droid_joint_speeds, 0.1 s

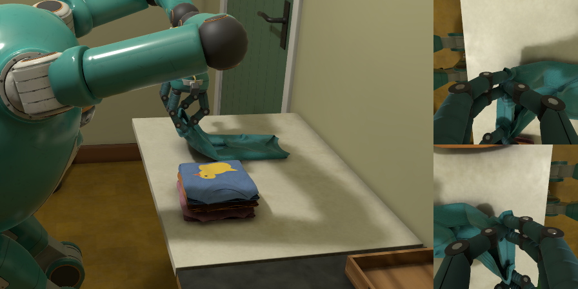R joints 133 49 -86 115 -73 79 93, 396 -16 876, -4 0 -100, -100 0 4, 0, tips 0 -7 143, 12 6 144, -12 6 145. L joints 123 61 -78 123 -76 87 90, 394 91 875, -4 1 -100, 100 2 -4, 0, tips 0 5 142, 12 -5 145, -12 -7 144. Torso joints 353. Base. Camera 135 -1285 1418, 24 88 -41, 97 -23 6

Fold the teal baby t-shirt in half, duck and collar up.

[0.03, 0.03, 0.07, -0.27, 0.13, 0.13, -0.27, 1.00, 0.000, 0.000, 0.000, 0.000, 0.000, 0.000, 0.000, 0.000, 0.000, 0.06, -0.04, 0.05, -0.30, 0.11, 0.15, -0.23, 1.00, 0.000, 0.000, 0.000, 0.000, 0.000, 0.000, 0.000, 0.000, 0.000, -0.003, 0.000, 0.000, 0.00]
